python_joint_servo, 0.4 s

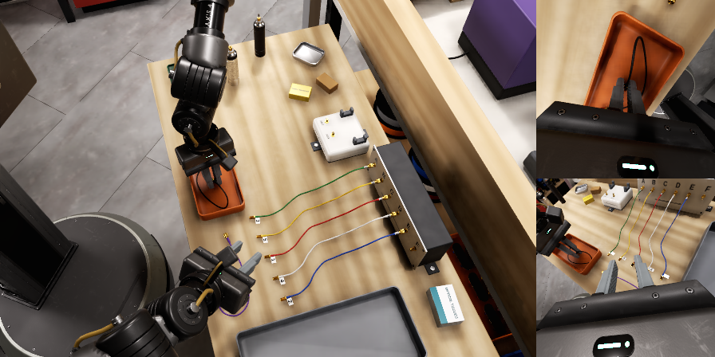R joints 62 21 -65 83 -50 -1 -123, 605 28 932, 17 80 -57, 98 -21 0, 30. L joints 90 32 -120 116 -56 -17 -52, 453 203 820, 11 -9 -99, -66 -75 0, 8. Torso joints 742. Camera 770 -270 1758, -19 47 -86, 94 35 -1
right.servo_j([1.087, 0.371, -1.132, 1.446, -0.875, -0.019, -2.148])
right.gripper.move(0.030)
left.servo_j([1.577, 0.551, -2.100, 2.018, -0.974, -0.303, -0.903])
left.gripper.move(0.008)
torso.move(0.742)

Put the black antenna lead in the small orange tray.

left.servo_j([1.577, 0.559, -2.102, 2.023, -0.973, -0.305, -0.908])
left.gripper.move(0.024)
